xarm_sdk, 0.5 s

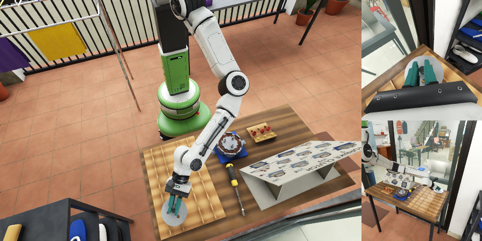R 944 -276 83, 69 -46 -56, -55 -83 1, 17. Base. Camera 1072 -222 884, -55 10 -83, 28 96 -7
arm.set_servo_cartesian([944.2, -276.3, 83.2, 179.5, -55.8, -33.1])
arm.set_gripper_position(152)
base.move(0.0, 0.0, 0.0)

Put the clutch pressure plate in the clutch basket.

arm.set_servo_cartesian([901.1, -200.4, 99.1, 179.6, -56.2, -13.1])
arm.set_gripper_position(94)
base.move(0.0, -0.1, 0.0)
